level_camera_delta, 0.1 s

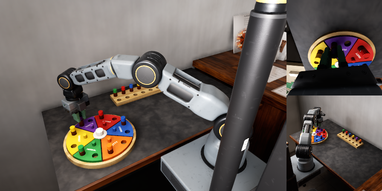R -298 544 710, 1 100 0, 64 -1 77, 19. Base. Camera 621, -2 53 85, 100 3 0

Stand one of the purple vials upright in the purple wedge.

R501510501500500500481 B500500500
